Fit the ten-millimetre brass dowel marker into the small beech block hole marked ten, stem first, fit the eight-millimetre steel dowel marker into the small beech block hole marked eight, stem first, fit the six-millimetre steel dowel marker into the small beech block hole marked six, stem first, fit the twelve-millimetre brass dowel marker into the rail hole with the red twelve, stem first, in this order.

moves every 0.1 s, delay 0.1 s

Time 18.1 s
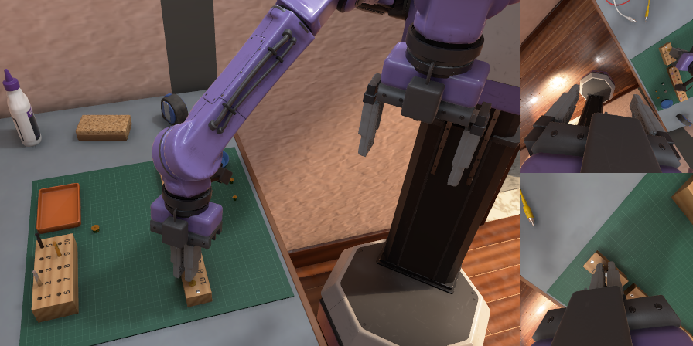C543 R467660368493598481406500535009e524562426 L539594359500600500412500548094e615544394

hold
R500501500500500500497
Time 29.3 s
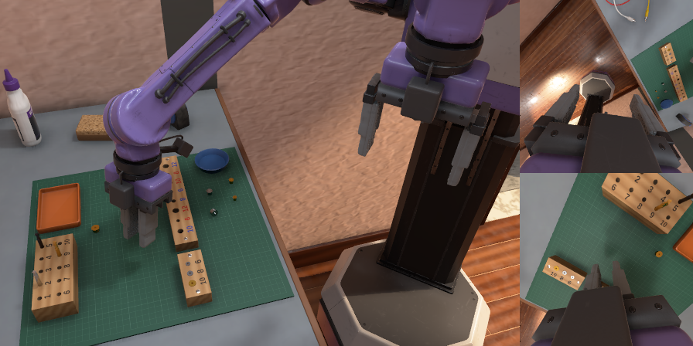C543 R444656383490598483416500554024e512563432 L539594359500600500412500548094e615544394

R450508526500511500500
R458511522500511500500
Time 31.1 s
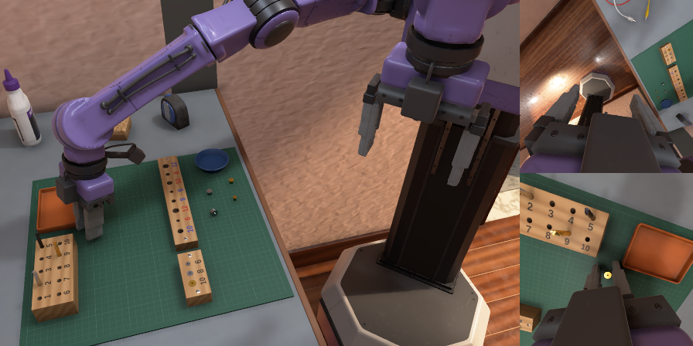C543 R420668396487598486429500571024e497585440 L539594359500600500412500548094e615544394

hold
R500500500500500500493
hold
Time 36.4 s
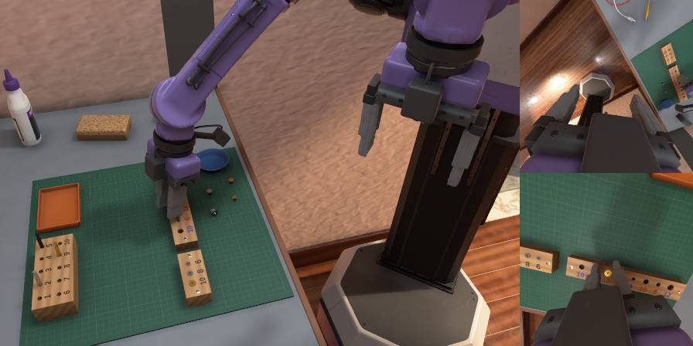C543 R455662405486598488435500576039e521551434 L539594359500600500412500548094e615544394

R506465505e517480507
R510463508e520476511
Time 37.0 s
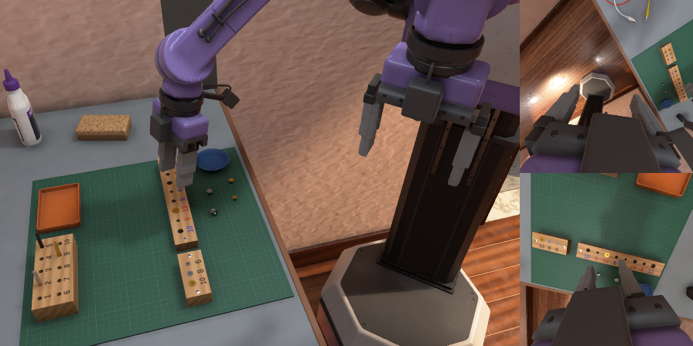C543 R460644408485598487435500576044e531540439 L539594359500600500412500548094e615544394

R505494504e505495503
Re502498501
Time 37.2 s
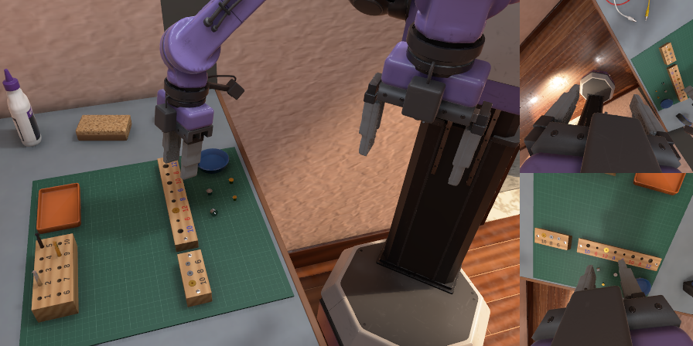C543 R461641410485598487435500576044e533538440 L539594359500600500412500548094e615544394

hold
R500500500
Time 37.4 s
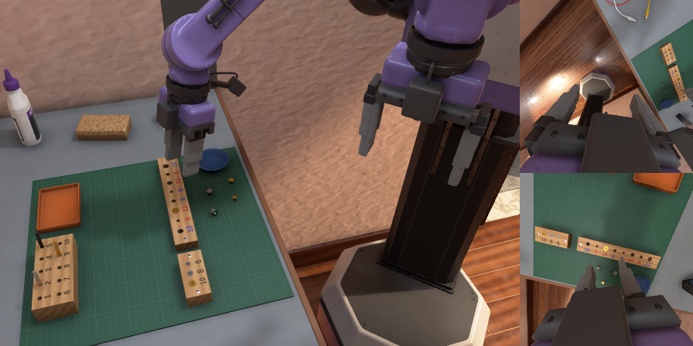C543 R462641410485598488435500576044e533537440 L539594359500600500412500548094e615544394

hold
hold
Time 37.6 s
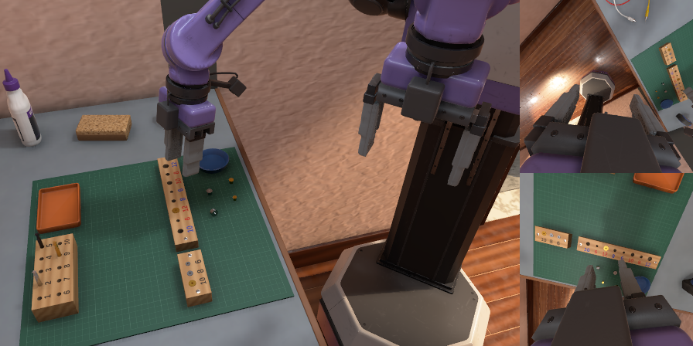C543 R462641410486598488435500576044e533537440 L539594359500600500412500548094e615544394

hold
hold
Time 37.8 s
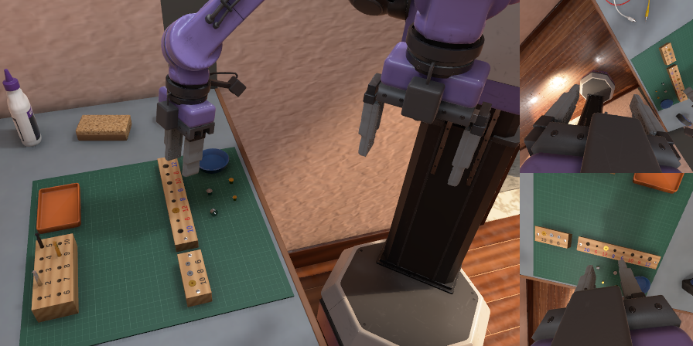C543 R462641410486598488435500576044e533537440 L539594359500600500412500548094e615544394

hold
hold
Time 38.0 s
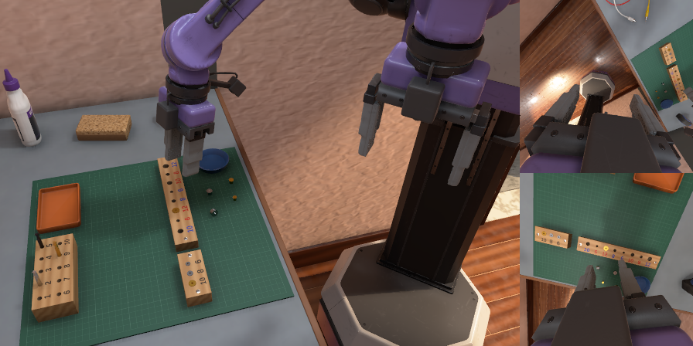C543 R462641410486598488435500576044e533537440 L539594359500600500412500548094e615544394

hold
hold
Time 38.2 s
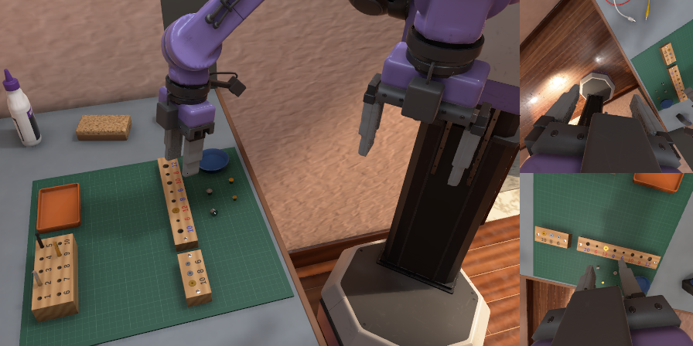C543 R462641410486598488435500576044e533537440 L539594359500600500412500548094e615544394

done
